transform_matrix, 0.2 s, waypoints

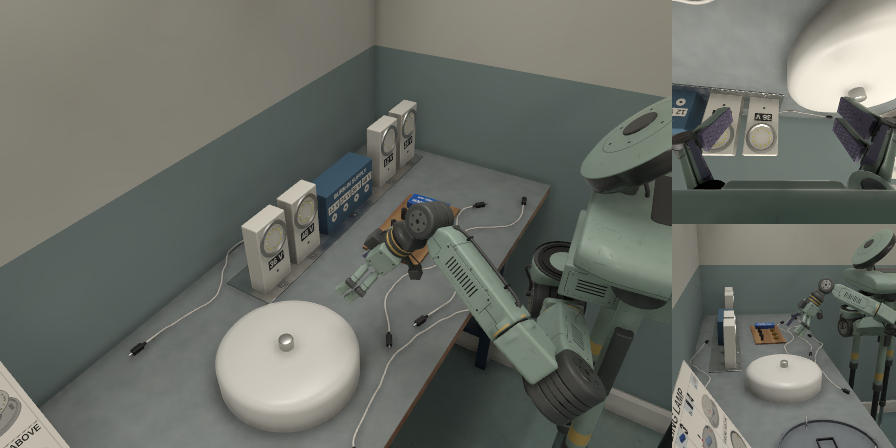R 625 204 171, 63 5 -78, -7 100 0, 120. Base. Camera 219 994 976, 39 -70 -60, -88 -46 -4
matrix: -0.774 -0.072 0.629 0.625 -0.055 0.997 0.046 0.204 -0.631 0.000 -0.776 0.171; gripper: 0.120
base: 0.000 0.000 0.000

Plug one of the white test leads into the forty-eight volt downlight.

matrix: -0.823 -0.222 0.523 0.620 -0.217 0.974 0.071 0.189 -0.525 -0.055 -0.849 0.161
